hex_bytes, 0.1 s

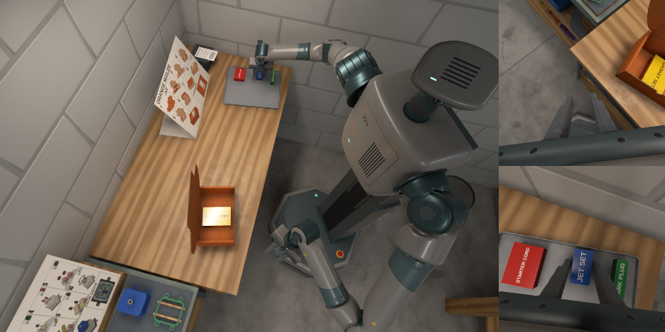R 111 1306 1204, 2 94 34, 100 0 -5, 48. L 136 1172 176, -30 94 -13, -67 -11 74, 36. Base. Camera 1329, 4 90 43, 100 -4 0

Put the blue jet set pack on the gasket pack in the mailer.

8058007FC800800800A6D800800800800800800B86800800800
